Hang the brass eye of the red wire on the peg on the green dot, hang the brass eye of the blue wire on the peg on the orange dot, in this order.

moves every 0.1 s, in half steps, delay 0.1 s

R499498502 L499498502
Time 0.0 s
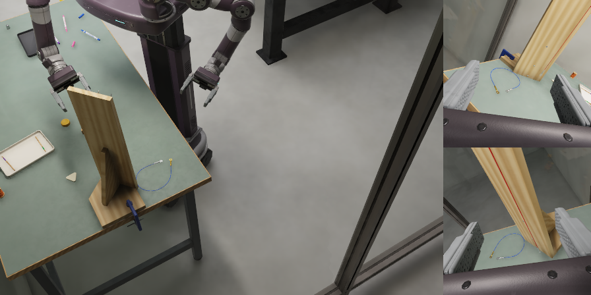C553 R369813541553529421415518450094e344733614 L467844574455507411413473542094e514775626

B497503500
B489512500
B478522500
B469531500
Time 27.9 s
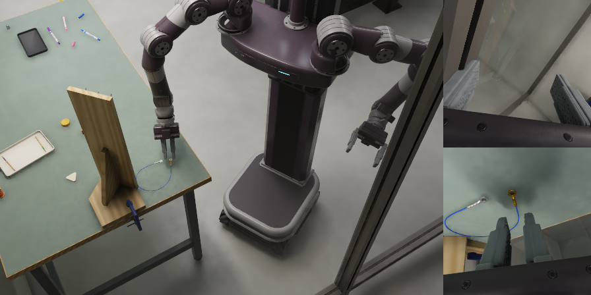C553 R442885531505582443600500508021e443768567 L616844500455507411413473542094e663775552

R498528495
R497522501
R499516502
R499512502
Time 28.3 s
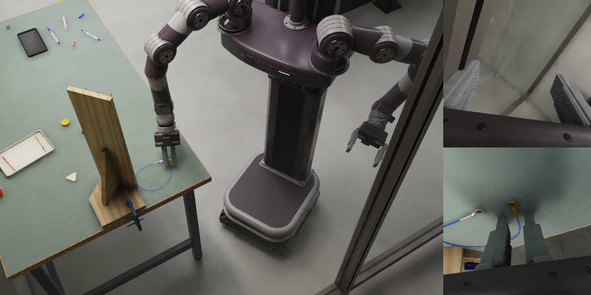C553 R442891529505582443600500508021e445775566 L616844500455507411413473542094e663775552

hold
R499512502
hold
hold
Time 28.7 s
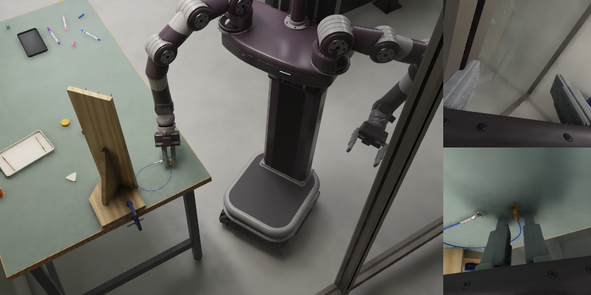C553 R442892529504581442600500508020e445776566 L616844500455507411413473542094e663775552

R501506503
R503502503
hold
hold
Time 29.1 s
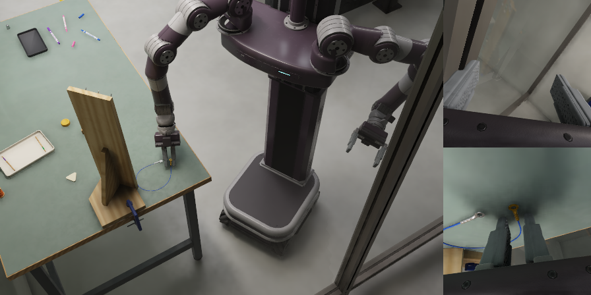C553 R442892529504582442600500508020e445776566 L616844500455507411413473542094e663775552

hold
R503502503503500499479
Re495500496
hold
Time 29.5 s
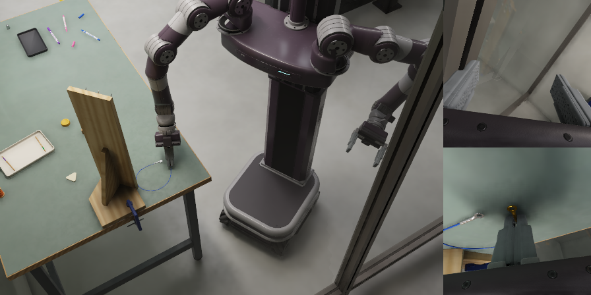C553 R443892530504582443600500507003e445775566 L616844500455507411413473542094e663775552

hold
hold
hold
R500490500
R500474500
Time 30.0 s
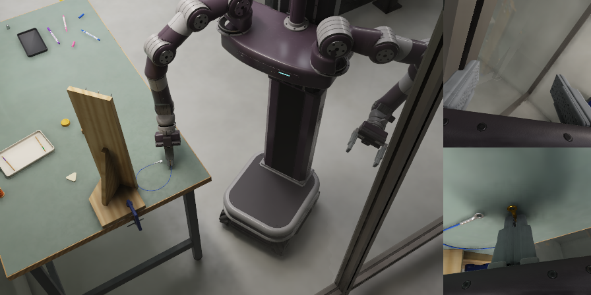C553 R443892530504582443600500507003e444775565 L616844500455507411413473542094e663775552

R496452500
R495432502
R489414504
R481406507499496502500
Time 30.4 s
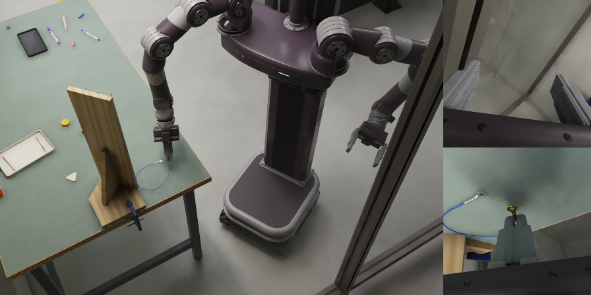C553 R442882530504582443600500507003e443765565 L616844500455507411413473542094e663775552

R479422508500488511500
R479444508503480519500
R479454508503476523500
R480454506504474526500
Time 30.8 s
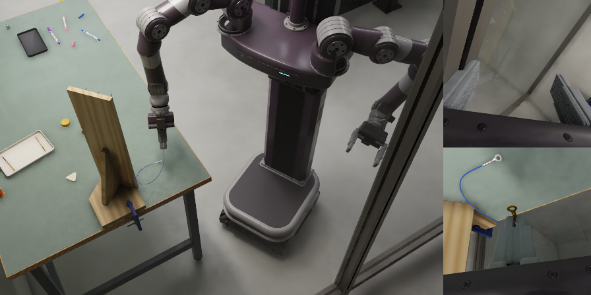C553 R438865532502583444598508515002e442748567 L616844500455507411413473542094e663775552

R477452507503474528500
R479452508504476526500
R479454508504476526500
R479454508502476525500
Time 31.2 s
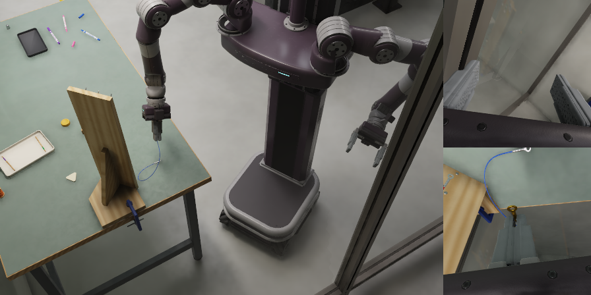C553 R433855533495584446590527534002e444737569 L616844500455507411413473542094e663775552

R478452505502476525500
R478454505504476526500
R478454505504476526500
R479454508504476526500
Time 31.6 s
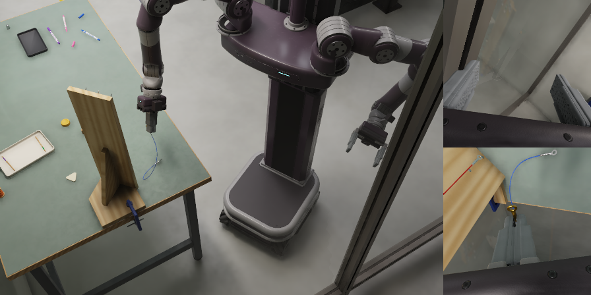C553 R428844535488584447575542551002e447728572 L616844500455507411413473542094e663775552

R479454508504476526500e508462512 Le500498500
R478452505504476526500
R478452505502476525500
R478454505502474525500
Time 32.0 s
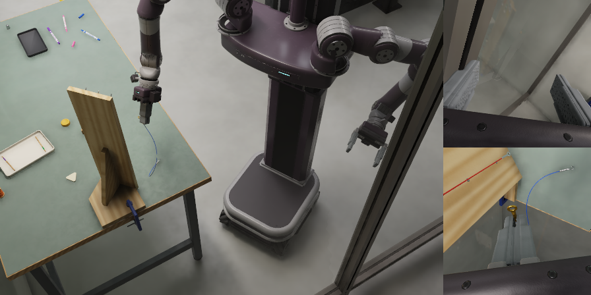C553 R424834536481583447554554564002e450719575 L616844500455507411413473542094e663775552

R478454505504474526500
R478452505504476526500
R480452506502476525500
R480452506502476525500
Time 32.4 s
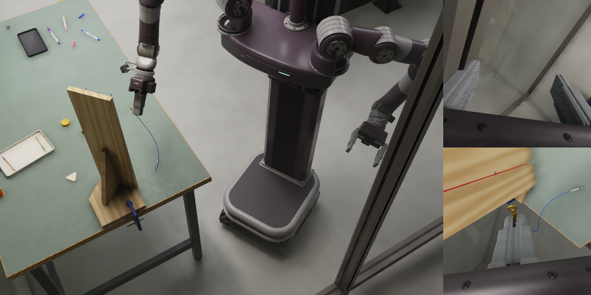C553 R419823537476580445529560574002e453712579 L616844500455507411413473542094e663775552

R478452505504476526500
R478452505504476526500
R478452505504476526500
R478452505502476525500
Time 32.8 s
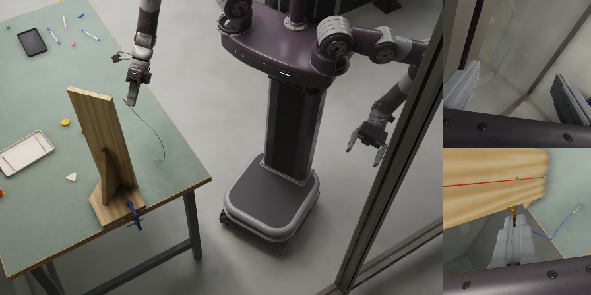C553 R415813539471576442503561579002e457705584 L616844500455507411413473542094e663775552

R480452506502476525500
R480452504504476526500
R478452505504476526500
R478452505502476525500
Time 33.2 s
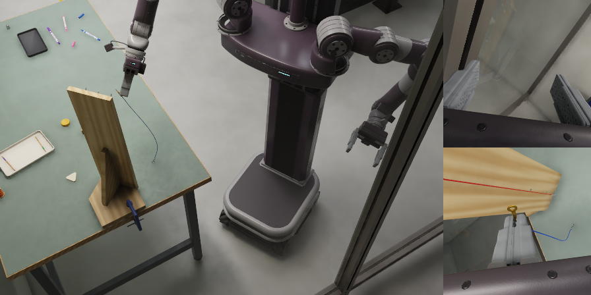C553 R410802540468571438476557578002e461700588 L616844500455507411413473542094e663775552

R480450504502476525500
R480450504503476528500
R480452504504476526500
R479452504502476525500
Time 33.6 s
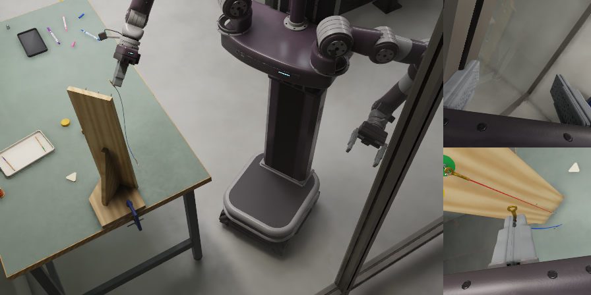C553 R406791541466566434451547573002e464696592 L616844500455507411413473542094e663775552

R479452504502474525500
R480452506504474526500
R480452506504476526500
R480452504502476525500
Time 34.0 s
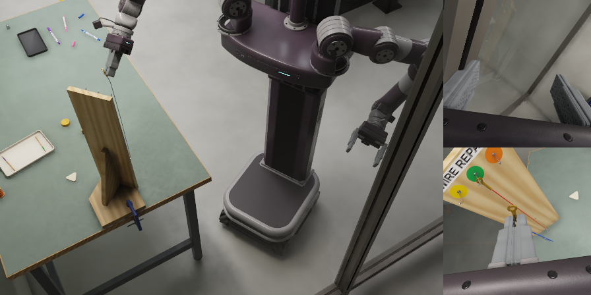C553 R402780542466561429429534562002e466693595 L616844500455507411413473542094e663775552

R482452505502476525500
R480452504501476527500
R480452504504476526500
R480454504504476526500
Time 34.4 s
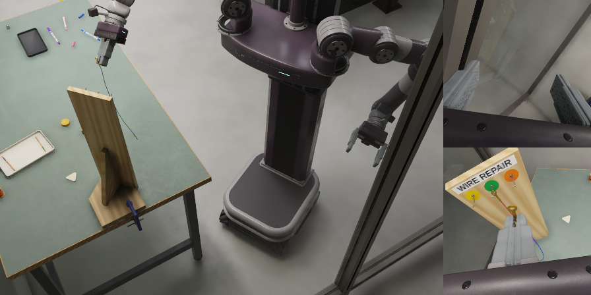C553 R398770544468556424414517548002e467691598 L616844500455507411413473542094e663775552

R483460503502480521500
R488472501501486513500
R495484502500492509500
hold
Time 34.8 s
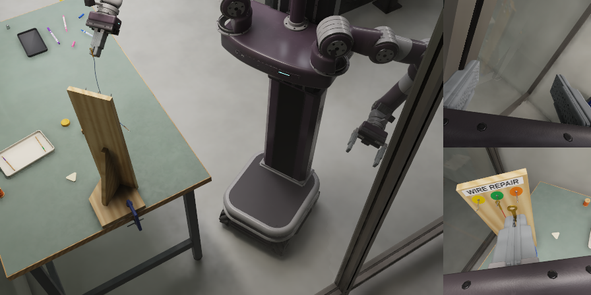C553 R395761544471553420406502535002e467690599 L616844500455507411413473542094e663775552

hold
hold
R498500499
hold
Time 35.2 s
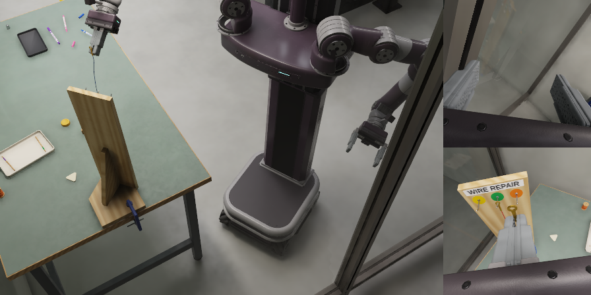C553 R395760545471553420406500534002e467690599 L616844500455507411413473542094e663775552

hold
hold
hold
hold
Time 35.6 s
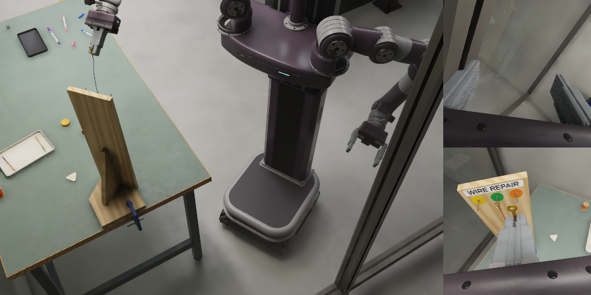C553 R394760544471553420406500534002e467690599 L616844500455507411413473542094e663775552

hold
hold
hold
hold
